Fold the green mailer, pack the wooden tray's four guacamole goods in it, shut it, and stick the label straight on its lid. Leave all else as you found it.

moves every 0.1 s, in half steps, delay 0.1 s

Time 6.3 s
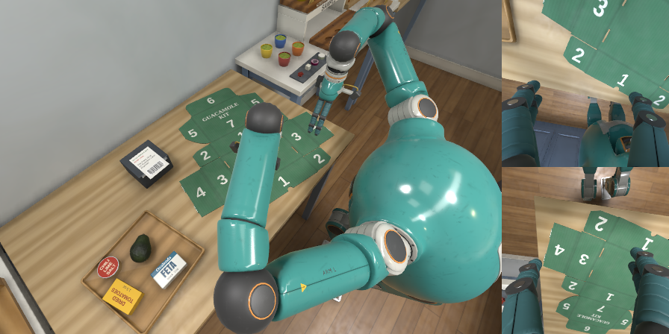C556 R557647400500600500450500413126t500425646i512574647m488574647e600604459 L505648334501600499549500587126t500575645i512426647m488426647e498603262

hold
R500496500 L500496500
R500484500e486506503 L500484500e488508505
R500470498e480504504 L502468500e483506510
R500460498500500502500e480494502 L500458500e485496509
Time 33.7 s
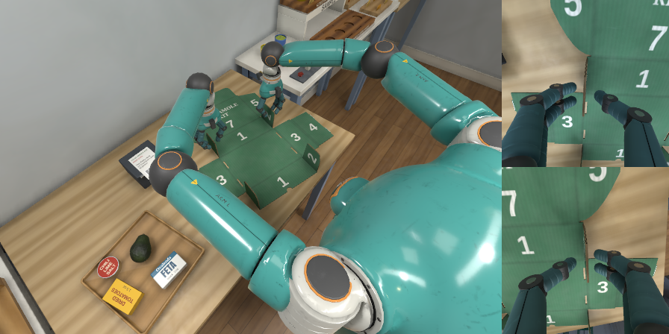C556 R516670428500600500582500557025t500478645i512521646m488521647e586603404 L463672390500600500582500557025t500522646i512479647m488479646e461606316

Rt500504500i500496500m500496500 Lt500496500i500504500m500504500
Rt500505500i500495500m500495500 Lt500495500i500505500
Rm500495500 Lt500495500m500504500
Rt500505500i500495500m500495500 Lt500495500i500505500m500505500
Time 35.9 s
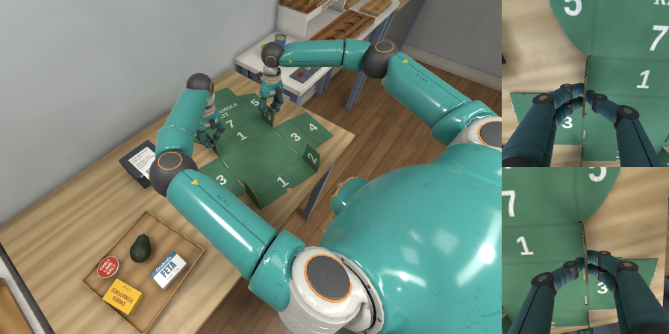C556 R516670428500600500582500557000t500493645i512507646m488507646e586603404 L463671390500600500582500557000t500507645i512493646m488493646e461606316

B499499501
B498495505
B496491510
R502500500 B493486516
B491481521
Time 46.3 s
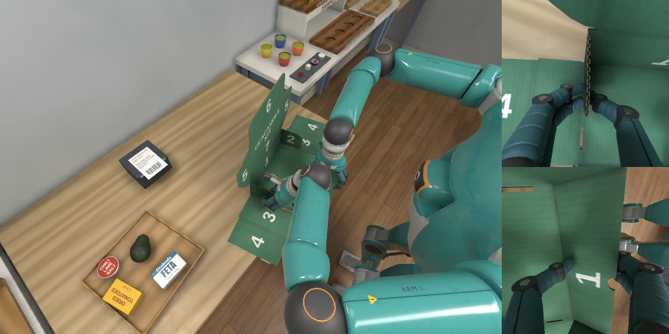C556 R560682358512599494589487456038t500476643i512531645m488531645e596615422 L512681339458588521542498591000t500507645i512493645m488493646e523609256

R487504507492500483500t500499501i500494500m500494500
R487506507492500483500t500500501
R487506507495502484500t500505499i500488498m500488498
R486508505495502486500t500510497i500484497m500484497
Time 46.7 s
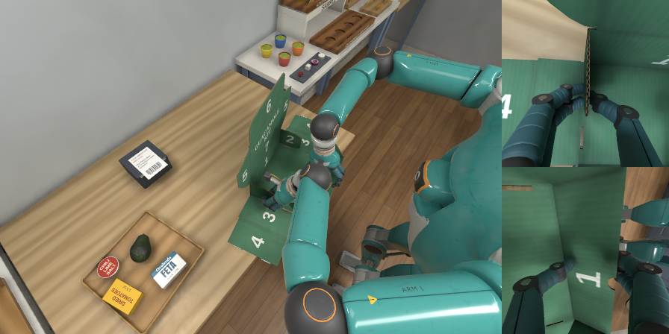C556 R558681359523597488587474457039t500476643i512533646m488533646e595616420 L512681339458588521542498591000t500507645i512493645m488493646e523609256

R486510505495502488500t500513496i500481496m500481496
R486510505495502488500t500514495
R487510507497502488500t500513496
R488512505497500486500t500515495i500482496m500482496
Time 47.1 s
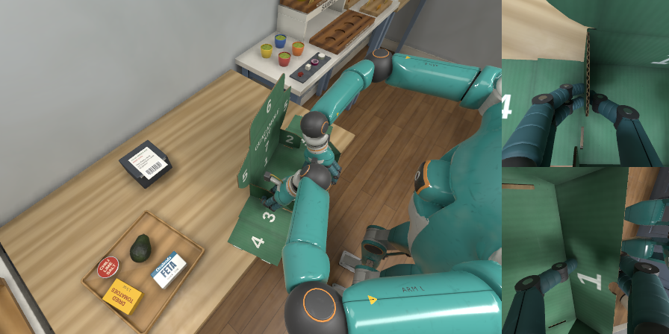C556 R557680359530594484584467458028t500481641i512526644m488527644e594617418 L512681339458588521542498591000t500507645i512493645m488493646e523609256

R487514507495500486500m500482497
R491514507495500486500t500513496i500483497m500483497
R496514502t500512496m500488498
R498514502499500494500t500513496i500492499m500491498
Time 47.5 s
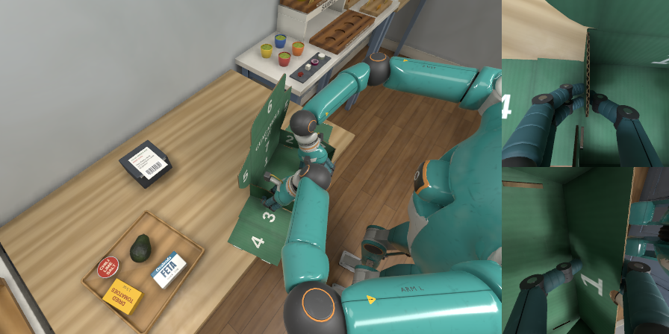C556 R554681361535592481582460459007t500489639i512512642m488513642e592619416 L512681339458588521542498591000t500507645i512493645m488493646e523609256

R500512502499500494500i500493499m500493499
R500512502499500494500t500511496i500493499m500493499 Li500514495m500518491
R500512502495500486500t500511496i500492499m500492499
R500512502492500481500t500511496m500491498
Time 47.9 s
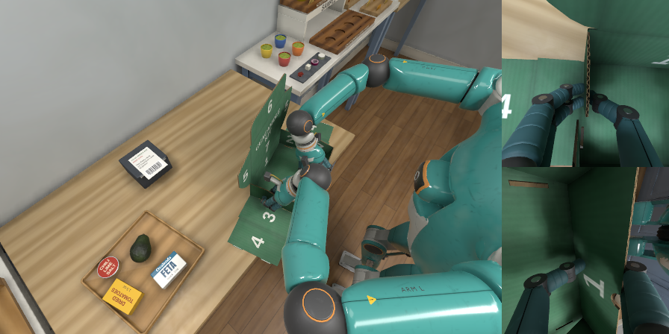C556 R553681361537591480581458459002t500492640i512511642m488511643e592619415 L512681339458588521542498591000t500507645i512493645m488493646e523609256

R502512500495500484500t500512495i500491498
hold
hold
R506512499497500490500
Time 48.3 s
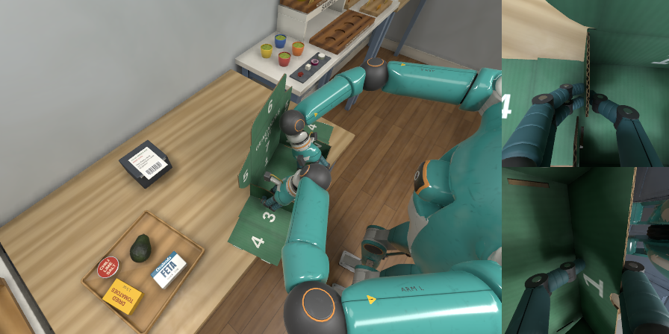C556 R552681361543587477578451461001t500492640i512510643m488510643e590620413 L512681339458588521542498591000t500507645i512493646m488493646e523609256

R506512499494500482500
R506512499492500479500
R506512499492498481500
R506512499495498486500
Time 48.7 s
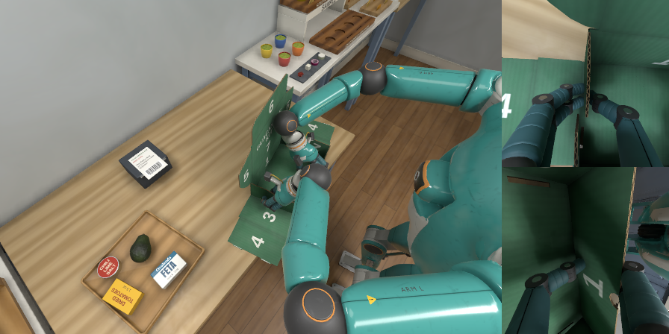C556 R552681361552581473572441464001t500492640i512510643m488510643e588622409 L512681339459588521542498591000t500507645i512493646m488493646e523609256

Rt500514494i500491497m500491498
hold
hold
hold
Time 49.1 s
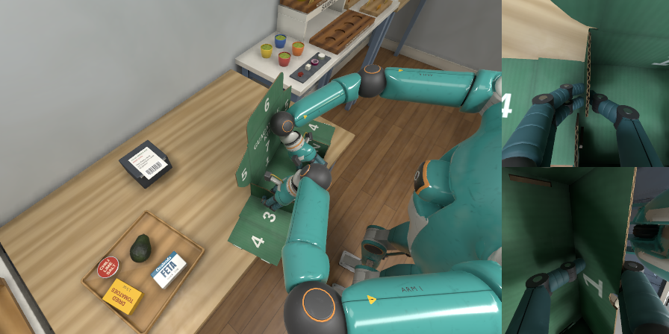C556 R552681361554580472571440464000t500492641i512510643m488509644e588623408 L512681339459588521542498591000t500507645i512493646m488493646e523609256

L500504498
L500498498t500483491i500511496m500514493
L498498498t500494497i500504499m500505498
Lt500501500i500499500m500499500
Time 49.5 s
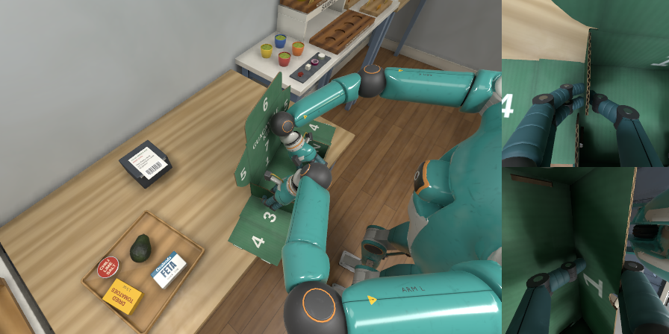C556 R552681361554579472571439465000t500493641i512510644m488510644e588623408 L512680339459589521543498590000t500507645i512493646m488493646e523608256

Lt500502500i500498500m500498500
Lt500503500i500497500m500497500
L500504500t500504500i500496500m500496500
Lt500508500i500493500m500492500
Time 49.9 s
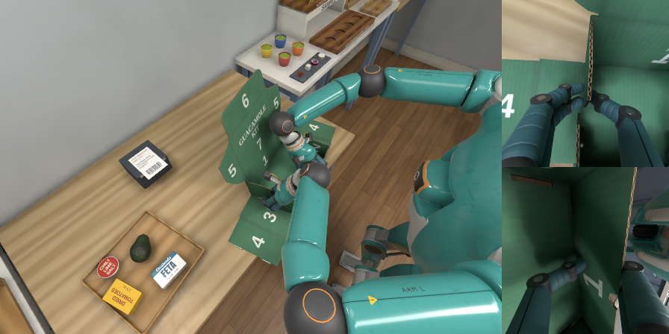C556 R552681361554579472571439465000t500493641i512510644m488510644e588623408 L513680339460589521543498590004t500511645i512490646m488490646e523608256

Lm500494500
hold
hold
L500496500t500504500i500495500m500495500
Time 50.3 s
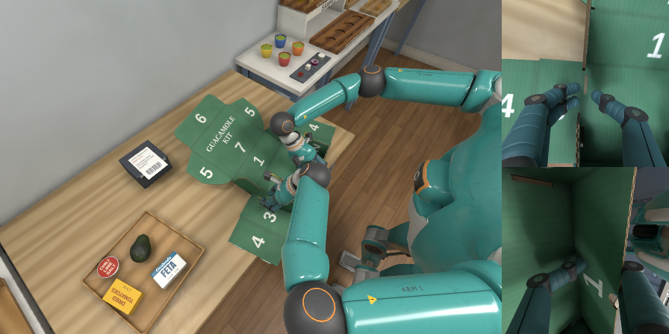C556 R552681361554579472571439465000t500493641i512510644m488510644e588623408 L512680339460589520542498591016t500518645i512484646m488484646e523608256

L500476500500502504500t500511500i500488500m500488500
L500452500503502510500
L502432500505502514500t500508500
L501422494507502511500e504456480
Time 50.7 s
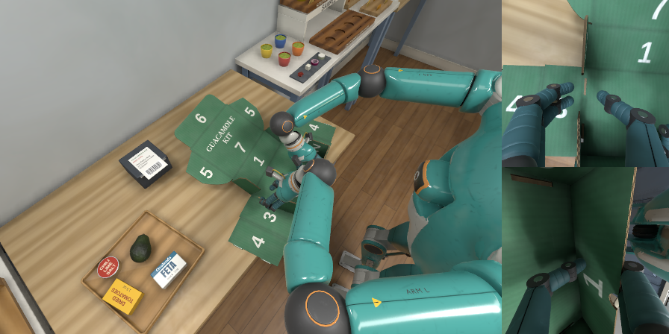C556 R552681361554579472571439465000t500493641i512510644m488510644e588623408 L513670339454586523544499590037t500528645i512473646m488473646e523604254

L497426472518502494500
L495442446528502475500
L493466428534500459500
L493486420537500448500
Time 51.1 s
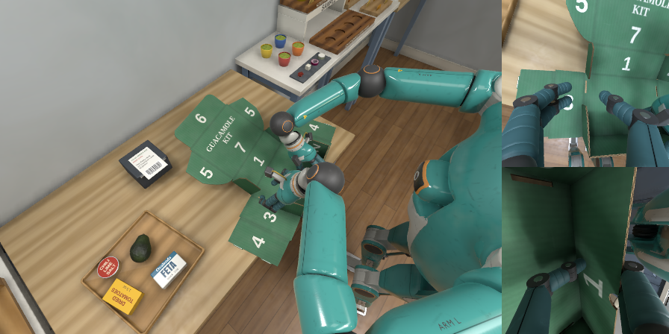C556 R552681361554579472571439465000t500493641i512510644m488510644e588623408 L512658329468586539542476588040t500529645i512472646m488472646e530596233

L491496423537500446500
L491500427536500452500e564506408
L493506428534500457500e557516426
L495512428534500459500e551512443
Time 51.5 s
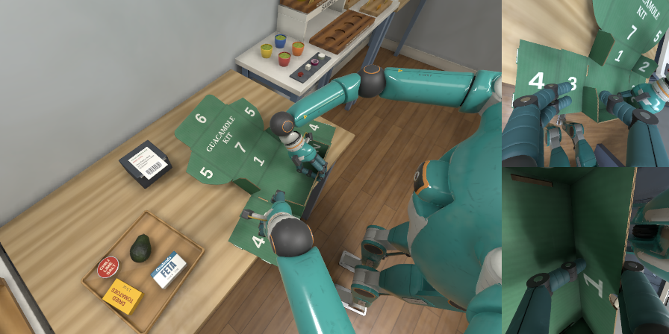C556 R552681361554579472571439465000t500493641i512510644m488510644e588623408 L512658315495581559528444578040t500529645i512472646m488472646e540595215

L499520430535496469500e548502451
L507536429536494477500
L511544429537492483500
L512550431537490488500
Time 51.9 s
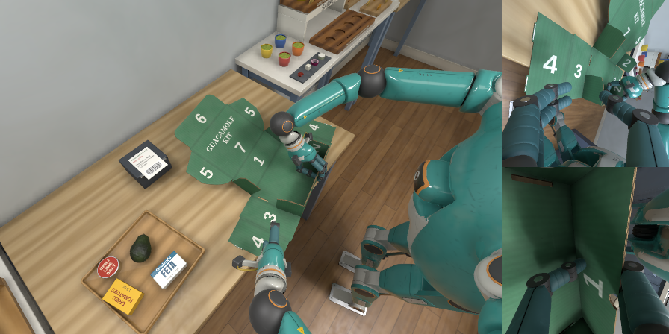C556 R552681361554579472571439465000t500493641i512510644m488510644e588623408 L513664298508559580510419558040t500529645i512472646m488472646e553596202

L516558430537490492500
L516566432538486494500
L516580438539480490500
L515592450539476486500
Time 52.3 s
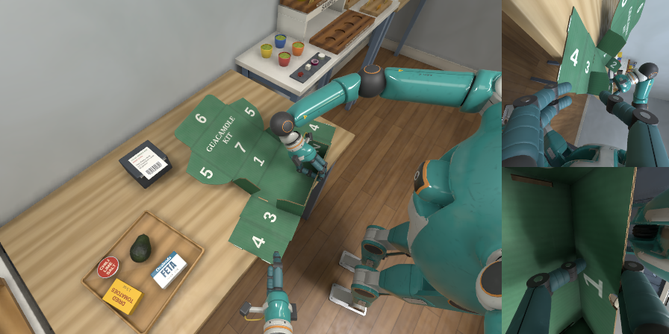C556 R552681361554579472571439465000t500493641i512510644m488510644e588623408 L515675285503537593501407537040t500529645i512472646m488472646e557601198

L513596471533474483500
L511592491526474479500e516610502
L508580501522478480500e517592508
L506556503517486484500
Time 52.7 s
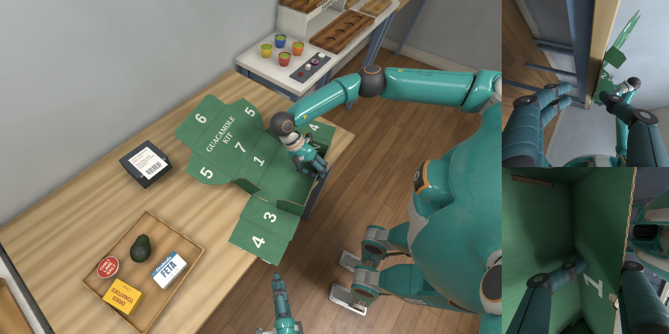C556 R552681361554579472571439465000t500493641i512510644m488510644e588623408 L518696280486513598481402511040t500529645i512472646m488472646e562628197

L504528502
L500508502502498498500
hold
L500500500
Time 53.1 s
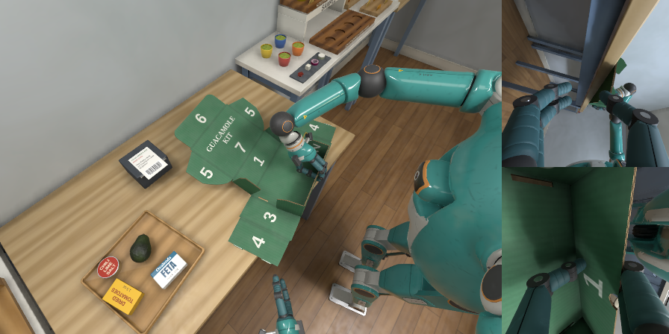C556 R552681361554579472571439465000t500493641i512510644m488510644e588623408 L518700280484510598478403506040t500529645i512472646m488472646e563633198

L499500508
L497502528
L492504547
Rm500490496 L491506557
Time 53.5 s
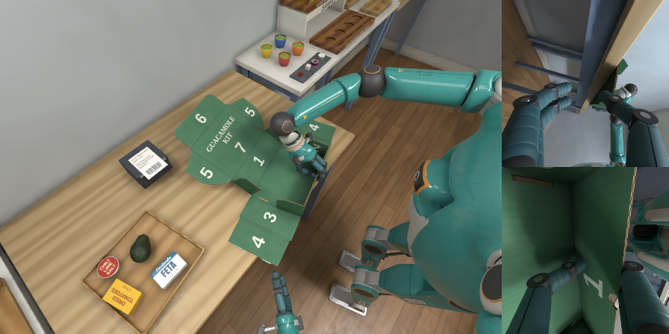C556 R552681361554579472571439465000t500493641i512510644m488510644e588623408 L518700284484510598478403506040t500529645i512472646m488472646e562634198

L493498555t500504500i500496500m500496500
L496474541498500502500
L498450524498502504500t500507500i500493500m500493500
L501434514499504506500t500507500e491446487
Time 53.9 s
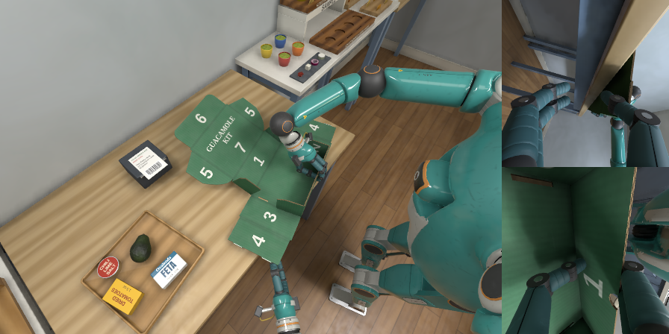C556 R552681361554579472571439465000t500493641i512510644m488510644e588623408 L516695294484510598479402507048t500533645i512468646m488468646e560635200

L503428512497506508500t500507500
L504426518497510510500
L506430526497512512500t500508500i500495500m500495500
L507434535495516515500t500508500
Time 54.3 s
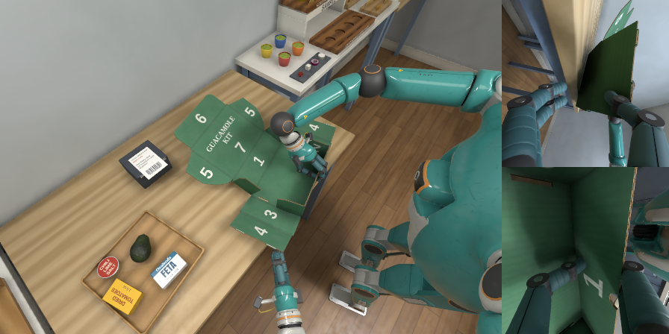C556 R553681361554580472571439465000t500493641i512510644m488510644e588623408 L517680298490512599487401510057t500538645i512464646m488464646e558622198

L508440543491518515500t500508500
L507446552491520513500
L508456560489524511500t500507500i500495500m500495500
L510464565487524507500t500507500
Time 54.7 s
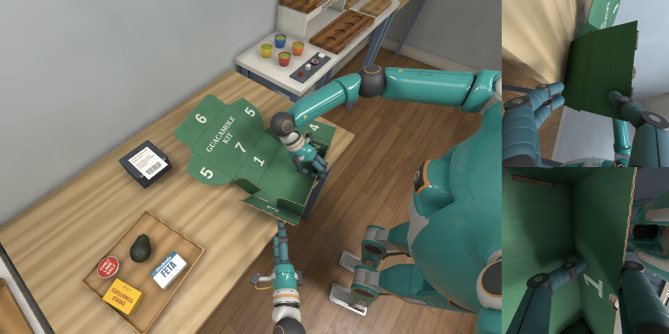C556 R552681361554579472571439465000t500493641i512510644m488510644e588623408 L519668309504518598499402518068t500545645i512460646m488460646e552616202

L510472567485522507500t500507500i500494501m500495501
L510482567481520508500
L506490566477518510500i500498500m500498500
L502498564475516514500t500501500
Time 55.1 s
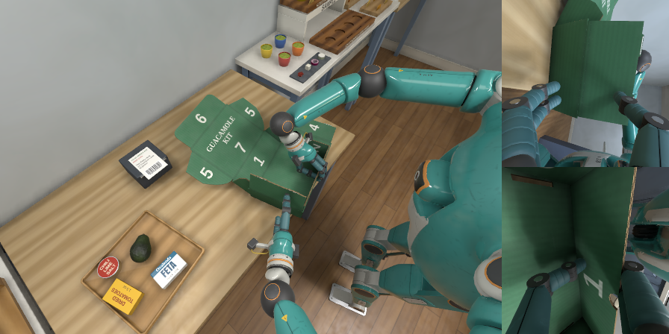C556 R552681361554579472571439465000t500493641i512510644m488510644e588623408 L522664324517532593509405531080t500552645i512455647m488455647e543612211

L501508558474512519500t500499501
L503520550470508519500t500497500
L504530540469506517500i500501500m500501500
L502540524481502512500t500491500i500504500m500504500
